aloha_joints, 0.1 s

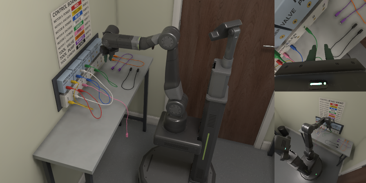R joints 2 18 76 -11 73 42, 549 -121 206, 22 -20 -95, -66 -75 0, 25. Torso joints 274. Base. Camera -84 1382 1177, 22 -77 -60, -96 -29 1
[0.030, 0.309, 1.324, -0.200, 1.276, 0.727, 0.23, 0.274, 0.000, 0.000, 0.000]

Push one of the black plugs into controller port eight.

[0.118, 0.303, 1.439, -0.277, 1.177, 0.917, 0.23, 0.274, 0.000, 0.000, 0.000]
